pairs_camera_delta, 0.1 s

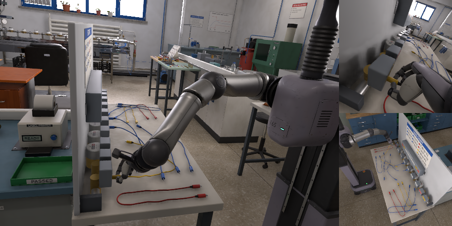R -162 202 720, -58 79 19, -16 -34 93, 1, tips 13 30 90, 16 48 92, 6 38 53, -8 37 47. Base. Camera 1352, 10 -94 -32

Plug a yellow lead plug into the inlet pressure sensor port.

position x=+0 y=-1 z=-1 grip=-1 thumb thumb_x=+3 thumb_y=+16 thumb_z=-11 index index_x=+3 index_y=-18 index_z=-13 ring ring_x=+0 ring_y=+0 ring_z=+0
